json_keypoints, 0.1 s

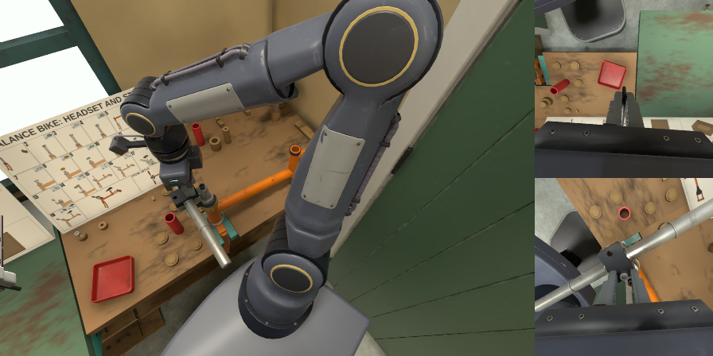R 337 -183 1026, 0 0 -100, 74 -67 0, 20. L 401 140 1081, 0 0 -100, 37 93 0, 5. Base. Camera 16 -55 1512, 34 -43 -83, -78 -62 0
{"right": {"points": [337.2, -183.6, 1146.0, 322.3, -169.7, 1026.1, 352.0, -196.5, 1025.9]}, "left": {"points": [401.1, 140.3, 1200.9, 405.7, 151.8, 1080.8, 396.3, 128.1, 1080.9]}, "base": [0.0, 0.0, 0.000]}

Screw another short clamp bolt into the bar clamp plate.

{"right": {"points": [340.2, -181.4, 1168.4, 322.0, -165.7, 1048.5, 357.9, -196.0, 1048.3]}, "left": {"points": [387.6, 153.6, 1209.3, 390.9, 162.9, 1089.3, 383.9, 143.8, 1089.4]}}
